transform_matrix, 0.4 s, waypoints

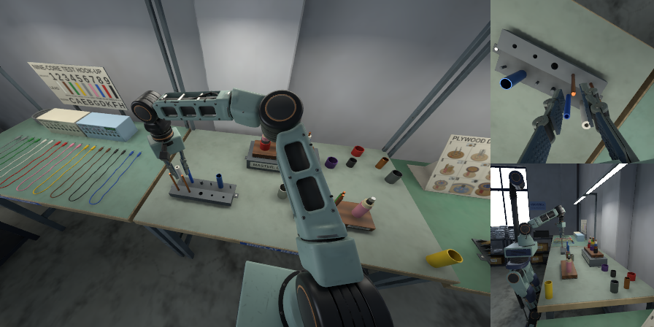R 361 477 1045, 0 0 -100, -67 74 0, 28. Base. Head 10 48. Camera -3 149 1553, 66 12 -74, 17 -98 0
matrix: -0.740 -0.672 0.003 0.361 -0.672 0.740 -0.003 0.477 0.000 -0.004 -1.000 1.045; gripper: 0.028
base: 0.000 0.000 0.000
head: 0.176 0.835

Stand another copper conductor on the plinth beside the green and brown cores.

matrix: -0.740 -0.672 0.003 0.361 -0.672 0.740 -0.001 0.477 -0.001 -0.002 -1.000 1.019
head: 0.178 0.834
